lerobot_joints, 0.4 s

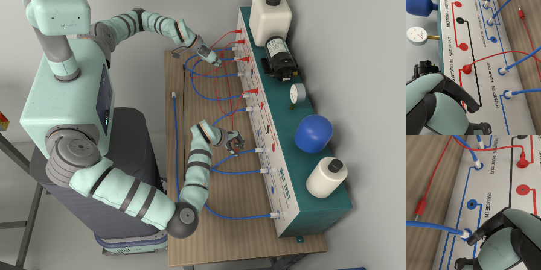R joints 60 39 -68 109 42 -85 48, 515 -68 131, 45 -37 -81, 63 77 0, 13, tips 13 22 104, 13 57 105, 6 37 62. L joints 29 67 -18 133 68 -87 24, 463 278 248, 44 40 -81, -68 73 -1, 12, tips 13 -22 104, 13 -57 105, 6 -37 62. Torso joints 294. Base. Camera 335 -593 1011, 5 57 -82, 100 -8 0
{"right_j1.pos": 59.6, "right_j2.pos": 38.9, "right_j3.pos": -67.5, "right_j4.pos": 109.1, "right_j5.pos": 42.3, "right_j6.pos": -84.6, "right_j7.pos": 48.2, "right_grip.pos": 16, "right_thumb_x.pos": 12.8, "right_thumb_y.pos": 21.6, "right_thumb_z.pos": 104.4, "right_index_x.pos": 12.8, "right_index_y.pos": 57.2, "right_index_z.pos": 105.3, "right_middle_x.pos": 5.7, "right_middle_y.pos": 36.6, "right_middle_z.pos": 62.2, "left_j1.pos": 28.9, "left_j2.pos": 67.3, "left_j3.pos": -18.3, "left_j4.pos": 133.1, "left_j5.pos": 67.8, "left_j6.pos": -87.2, "left_j7.pos": 23.9, "left_grip.pos": 15, "left_thumb_x.pos": 12.5, "left_thumb_y.pos": -22.2, "left_thumb_z.pos": 104.3, "left_index_x.pos": 12.6, "left_index_y.pos": -56.7, "left_index_z.pos": 105.2, "left_middle_x.pos": 5.7, "left_middle_y.pos": -36.9, "left_middle_z.pos": 61.9, "t1.pos": 293.9, "forward.pos": 0.0, "left.pos": 0.0, "turn_left.pos": 0.0}

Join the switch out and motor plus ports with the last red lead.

{"right_j1.pos": 59.6, "right_j2.pos": 25.0, "right_j3.pos": -65.2, "right_j4.pos": 99.7, "right_j5.pos": 44.0, "right_j6.pos": -107.8, "right_j7.pos": 66.9, "right_grip.pos": 16, "right_thumb_x.pos": 12.9, "right_thumb_y.pos": 21.6, "right_thumb_z.pos": 104.2, "right_index_x.pos": 13.0, "right_index_y.pos": 57.0, "right_index_z.pos": 105.6, "right_middle_x.pos": 5.7, "right_middle_y.pos": 36.7, "right_middle_z.pos": 62.4, "left_j1.pos": 27.6, "left_j2.pos": 71.2, "left_j3.pos": -16.1, "left_j4.pos": 136.1, "left_j5.pos": 68.0, "left_j6.pos": -95.8, "left_j7.pos": 37.5, "left_grip.pos": 15, "left_thumb_x.pos": 12.4, "left_thumb_y.pos": -22.4, "left_thumb_z.pos": 104.2, "left_index_x.pos": 12.4, "left_index_y.pos": -57.1, "left_index_z.pos": 104.7, "left_middle_x.pos": 5.6, "left_middle_y.pos": -37.0, "left_middle_z.pos": 61.9, "t1.pos": 294.5, "forward.pos": -0.1, "left.pos": 0.0, "turn_left.pos": 0.0}
